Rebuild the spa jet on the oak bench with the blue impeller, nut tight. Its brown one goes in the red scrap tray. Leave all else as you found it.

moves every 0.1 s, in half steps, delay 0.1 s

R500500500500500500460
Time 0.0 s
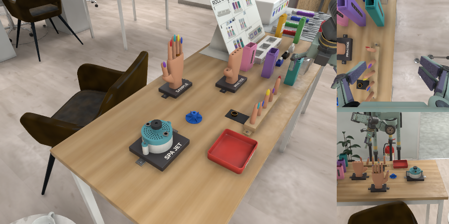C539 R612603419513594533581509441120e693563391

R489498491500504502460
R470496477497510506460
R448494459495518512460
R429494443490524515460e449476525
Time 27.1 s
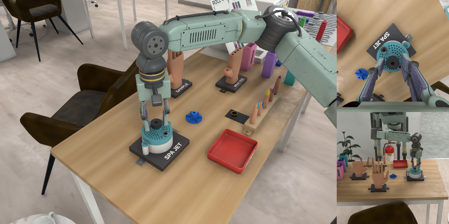C539 R487616384500600500400500495042e571562417

R500500500500514500460
R500500500500456500500e500506502
R500498500500410500500
R500498500500390500500e495526508
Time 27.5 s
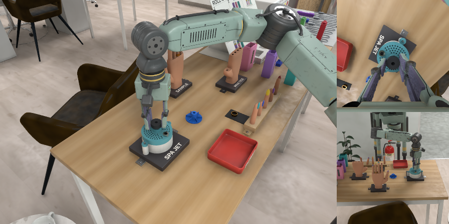C539 R487616384500600500400500509032e571562416

R500498500500388500500
R498498500500390500500e495524506
R498498500500390500500
R500498500500388500500e496520504
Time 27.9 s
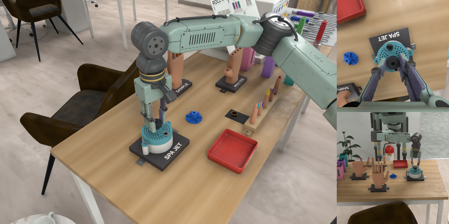C539 R487616385500600500426500433031e570567418

R500498500498390500500
R500498500498390500500e494520503
R500496500500390500500
R500496498500388500500e500492498
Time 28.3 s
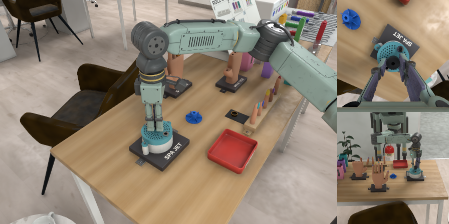C539 R487616385500600500500500400031e569572419

R500496500498390500500e504486498
R500496500498390500500
R500496500500390500500e494508499
R500496500500390500500e502484496
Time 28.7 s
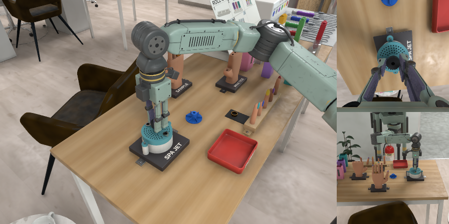C539 R487616385500600500574500433031e569573419

R500496500500388498500e498488496
R500496500500390500500
R500496500500388500500e500500500
R502496500500390500500e500482496
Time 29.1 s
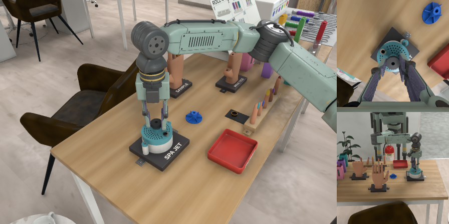C539 R487616384500600500599500510031e569573419

R502494500500390500500e498494498
R502494500500388500500e498510502
R500494500500396500500e500490498
R500494500500436500500
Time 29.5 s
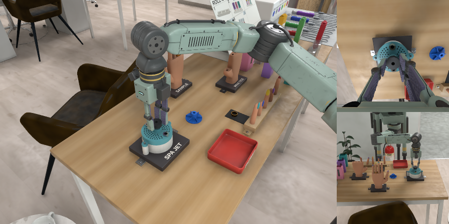C539 R487615384500600500559500581031e569573419

Re506486499
hold
hold
R500498500500502500511
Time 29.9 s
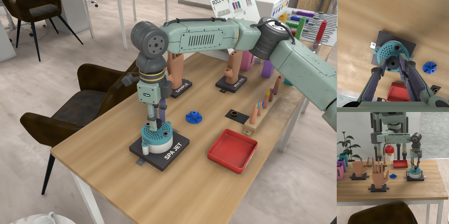C539 R487615384500600500534500594031e569570418

R500500500502512500500
R502502500500550500500
R500502500500588500500e506482497
R500500500500606500500
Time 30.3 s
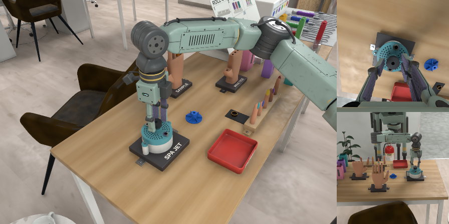C539 R487615384500600500549500587043e569570418

R500500500500610500500e507474495
R500502500500610500500
R500500500500612500500e507472493
R500500500500610500500
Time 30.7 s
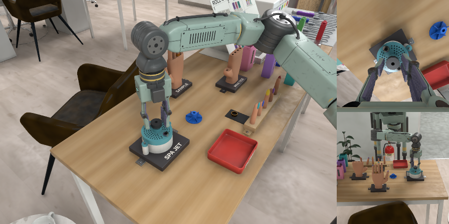C539 R487615384500600500597500524043e571565417

R500498500500612500500e502498500
R502500500500610500500
R500502500500610500500
R500500500500610500500e500500500
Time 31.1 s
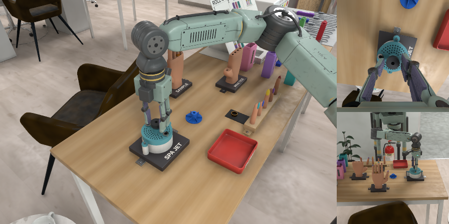C539 R487615384500600500583500444043e571562417

R500498500500610500500
R500500500500610500500e500500500
R500500500500612500500e500502500
R500500500500608500500
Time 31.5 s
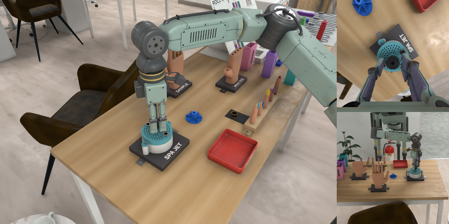C539 R487615384500600500514500401043e571562416

R500500502500608500500e498506502
R500500502500610500500
R500500500500612500500
R500500498500610500500e500502500
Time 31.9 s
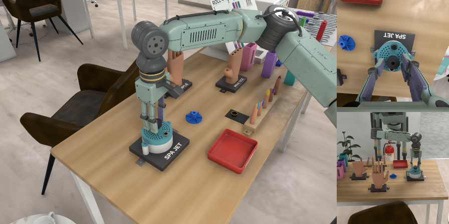C539 R487616385500600500437500423043e571562416

R500500500500610500500
R500500500500610500500e498508502
R500498500500602500460
R500500500500560500460
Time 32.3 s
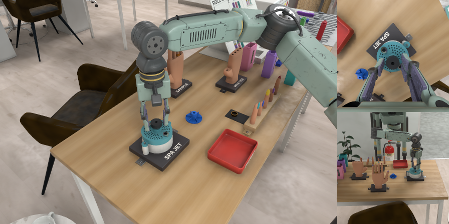C539 R487615384500600500400500496043e571562416

R500500500500512500460
R500500500500454500463
R498500500500410500500
R498500500500392500500e495526508
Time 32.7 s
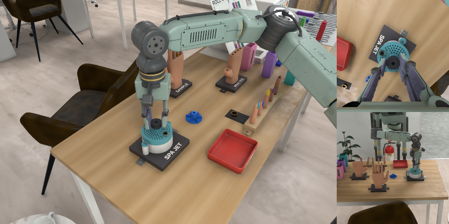C539 R487615384500600500400500508032e571563417

R498500500500388500500
R498500500500390500500e495524506
R498500500498390500500
R498500500498388500500e496520504
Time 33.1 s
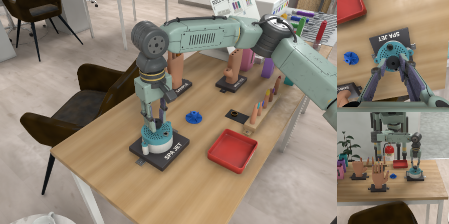C539 R487615385500600500426500433031e570569418

R498498500500388500500
R498498500500388500500e498512502
R500498498498388500500e506492501
R500498498500388500500e504494500
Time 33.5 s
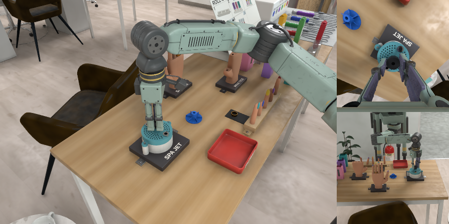C539 R487615385500600500500500400031e568573419

R500498498500388500500e500508502
R500498498498390500500e500500500
R500498498498388500500e502490498
R500498498500390500500
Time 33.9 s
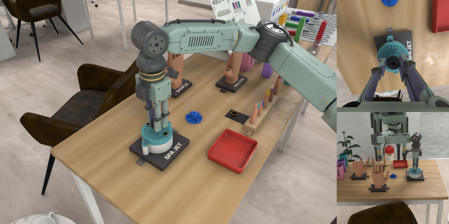C539 R487615385500600500574500433031e569572419

R500498498500390500500e496512502
R502496500498390498500e502490498
R502496500500388498500e502488498
R500498500500390500500e498504500
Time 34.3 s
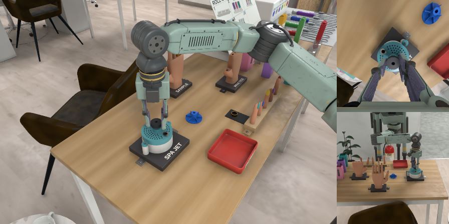C539 R487615384500600500599500511031e569572419

R500500500500390500500e500508502
R500500500500390500500e502492498
R500500500500398500500e500492498
R502500500500436500500
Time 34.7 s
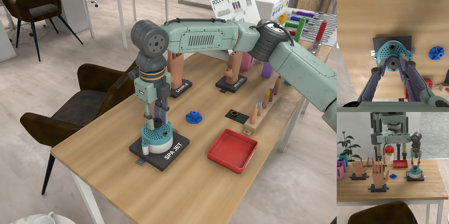C539 R487615384500600500559500581031e569571418

hold
hold
hold
R498478504500504500500
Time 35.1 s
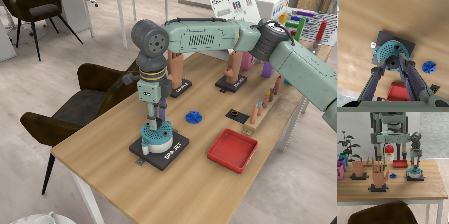C539 R487615384500600500534500594031e569572419

R493460509500508500500
R474468534500510500500
R452488559500514500500e473494485
R438504574500516500500e464498480
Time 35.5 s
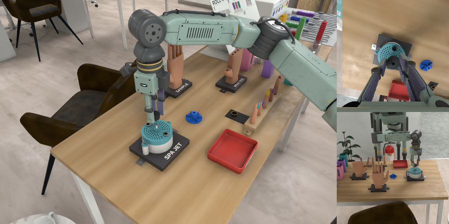C539 R485609388500600500539500592031e567570417

R436512580502516500500e458500476
R442536573502518502500
R454562554502520502500
R473588531502520502500
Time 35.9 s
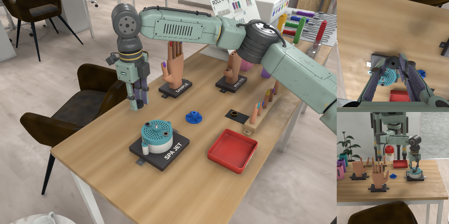C539 R471612404501600499550500587031e559571412

R489598511502518502500e501544512
R500584502502514502500
R500560500500508500500
R500542500500504500500
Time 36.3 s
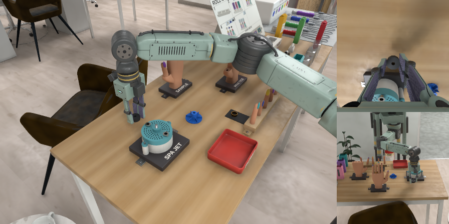C539 R468631408500600500561500579031e558580414

R500526500
R502512500
hold
hold
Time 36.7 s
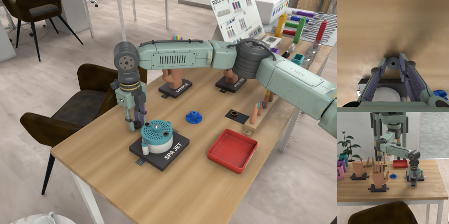C539 R468637408500600500562500578031e558584415

R500500500500500500513
hold
hold
hold
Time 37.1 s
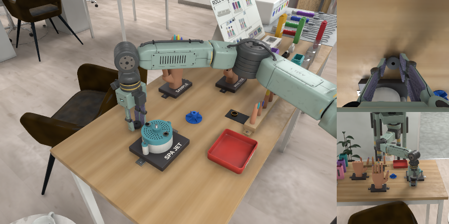C539 R468637408500600500562500578037e558584415

hold
hold
R500488500
R500464500502500502500
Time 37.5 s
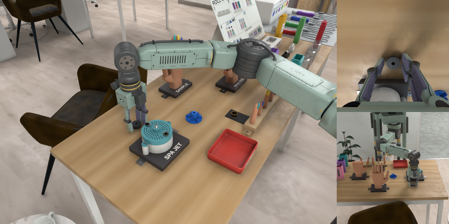C539 R468637408500600500562500578044e558584415

R498440500505500511497e519466506
R498426502512500523500e539456516
R498420500515500532500e552458521
R500420498517500534500e558466522
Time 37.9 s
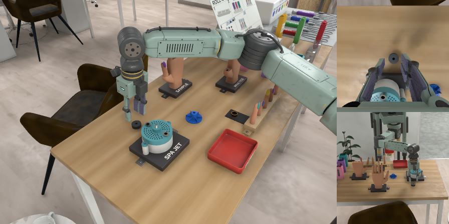C539 R468624408488599506562503578041e562577416

R507432489513500529500e553470517
R519442476510500523500
R536458457505500513500
R555478435498500502500
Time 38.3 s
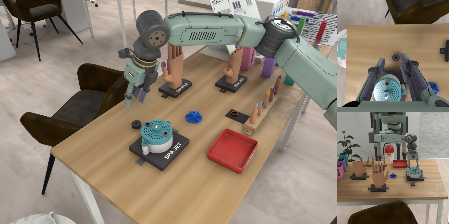C539 R471609404468593515561508579041e574570420

R564494424494500495500e528484505
R564502424493498493500e524488504
R552506439491498489500e510494501
R532514459492500483500
